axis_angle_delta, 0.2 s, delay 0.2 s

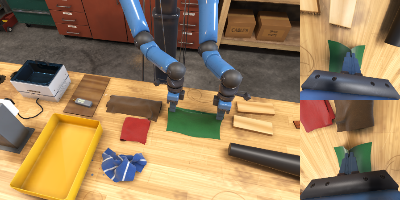R 562 109 959, 15 -1 -99, -98 10 -15, 2. L 581 330 959, 14 -1 -99, 99 -9 14, 2. Camera 1181 131 1799, -61 -13 -78, -16 99 -4

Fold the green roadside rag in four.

right position: 2.3 -0.1 4.0; rotation: -0.12 -0.99 0.00 7.0; gripper: 0.0
left position: 2.3 -0.2 4.0; rotation: -0.14 -0.99 0.00 7.0; gripper: 0.0
